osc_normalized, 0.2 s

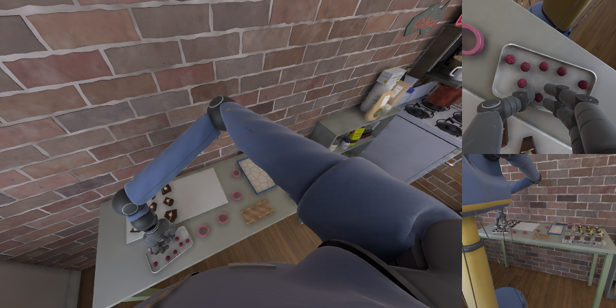R 375 243 35, -8 -4 -100, -66 75 2, 14, tips 0 -19 177, 15 18 178, -15 17 178. Base. Camera 134 -16 883, 64 -13 -76, -19 -98 0

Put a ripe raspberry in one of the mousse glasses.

[0.000, 0.000, 0.000, 0.000, 0.000, 0.000, 0.88, 0.000, 0.026, 0.001, 0.000, -0.025, 0.001, 0.000, -0.027, -0.003, 0.000, 0.000, 0.000]
